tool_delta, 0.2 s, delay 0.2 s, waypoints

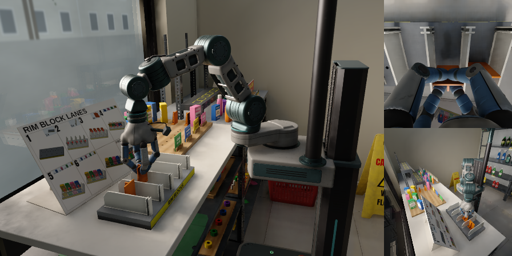R -174 415 870, 0 100 0, -91 0 -41, 4, tips 0 -11 155, 11 0 155, 0 12 156, -12 0 156. Base. Camera 1395, -1 31 95, 100 4 0

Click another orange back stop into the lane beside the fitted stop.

R499500508499500501496t499520487i465502472m498462468r538502468 B500500499
